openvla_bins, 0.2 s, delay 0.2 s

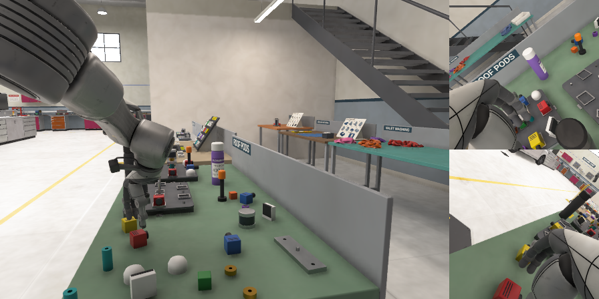R -223 174 724, 1 99 15, -56 -11 82, 54, tips 13 16 134, 25 86 135, 6 86 135, -11 43 71. L -425 -97 1297, 0 99 14, -98 3 -21, 45, tips 14 -20 134, 25 -81 136, 7 -81 135, -11 -44 71. Base. Camera 349, -1 -99 -15

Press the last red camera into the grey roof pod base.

128 141 130 128 128 128 107 128 132 128 128 125 128 128 125 128 128 128 128 128 128 128 128 128 128 110 128 128 128 128 128 128 128 128 128 128 128 128 128 128 128
